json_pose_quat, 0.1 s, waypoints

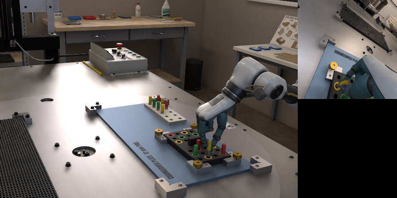R 655 -267 78, 0 0 -100, 86 -51 0, 1, tips 15 36 125, 17 57 126, 7 45 62, -10 43 56, -22 42 51. Base. Camera 1425 315 533, -64 -70 -33, -75 67 4
{"arm": {"position": [0.655, -0.267, 0.078], "rotation": [0.000, -0.868, -0.496, -0.001], "gripper": 0.001, "thumb": [0.015, 0.036, 0.125], "index": [0.017, 0.057, 0.126], "middle": [0.007, 0.045, 0.062], "ring": [-0.010, 0.043, 0.056], "little": [-0.022, 0.042, 0.051]}, "base": [0.000, 0.000, 0.000]}

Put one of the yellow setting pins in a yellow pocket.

{"arm": {"position": [0.655, -0.266, 0.068], "rotation": [-0.001, -0.868, -0.496, 0.000], "gripper": 0.000, "thumb": [0.016, 0.047, 0.121], "index": [0.018, 0.045, 0.121], "middle": [0.007, 0.045, 0.063], "little": [-0.021, 0.041, 0.051]}, "base": [0.000, 0.000, -0.001]}
